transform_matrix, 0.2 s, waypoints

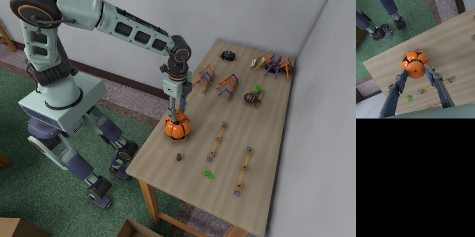R 483 146 948, 0 0 -100, 17 99 0, 56. Base. Camera 720 -367 1569, -27 59 -76, 90 43 1
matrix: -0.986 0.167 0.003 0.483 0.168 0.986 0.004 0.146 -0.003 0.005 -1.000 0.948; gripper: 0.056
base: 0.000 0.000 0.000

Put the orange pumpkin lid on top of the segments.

matrix: -0.986 0.168 0.004 0.483 0.168 0.986 0.004 0.147 -0.003 0.005 -1.000 0.942; gripper: 0.040
